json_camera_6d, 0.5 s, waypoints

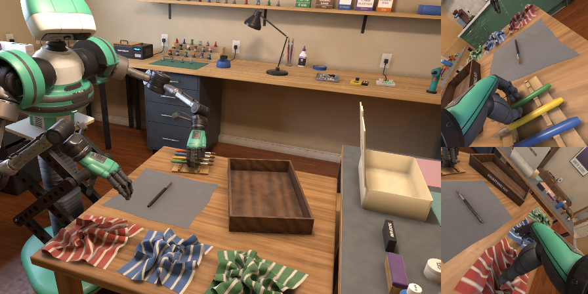R -329 132 1005, -4 90 43, 100 3 2, 96, tips 15 -12 123, 21 106 124, 4 106 125, -13 107 122, -28 104 102. L -118 65 1418, -5 91 42, 8 -41 91, 21, tips 15 -29 124, 24 -64 126, 7 -65 125, -10 -40 66, -21 -39 59. Base. Camera 1425, 4 -91 -42
{"right": {"position": [-0.329, 0.132, 1.005], "rotation": [-0.009, -0.426, 0.905, 0.999, 0.029, 0.024], "gripper": 0.096, "thumb": [0.015, -0.012, 0.123], "index": [0.021, 0.106, 0.124], "middle": [0.004, 0.106, 0.125], "ring": [-0.013, 0.107, 0.122], "little": [-0.028, 0.104, 0.102]}, "left": {"position": [-0.118, 0.065, 1.418], "rotation": [-0.995, -0.083, 0.056, 0.085, -0.411, 0.908], "gripper": 0.021, "thumb": [0.015, -0.029, 0.124], "index": [0.024, -0.064, 0.126], "middle": [0.007, -0.065, 0.125], "ring": [-0.010, -0.040, 0.066], "little": [-0.021, -0.039, 0.059]}, "base": [0.000, 0.000, 0.000]}

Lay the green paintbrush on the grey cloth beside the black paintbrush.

{"right": {"position": [-0.329, 0.132, 1.005], "rotation": [-0.009, -0.426, 0.905, 0.999, 0.029, 0.024], "gripper": 0.096, "thumb": [0.015, -0.012, 0.123], "index": [0.021, 0.106, 0.124], "middle": [0.004, 0.106, 0.125], "ring": [-0.013, 0.107, 0.122], "little": [-0.028, 0.104, 0.102]}, "left": {"position": [-0.118, 0.064, 1.418], "rotation": [-0.995, -0.083, 0.055, 0.085, -0.411, 0.908], "gripper": 0.007, "thumb": [0.015, -0.037, 0.123], "index": [0.023, -0.055, 0.125], "middle": [0.007, -0.058, 0.125], "ring": [-0.010, -0.040, 0.066], "little": [-0.021, -0.040, 0.058]}, "base": [0.000, 0.000, 0.000]}
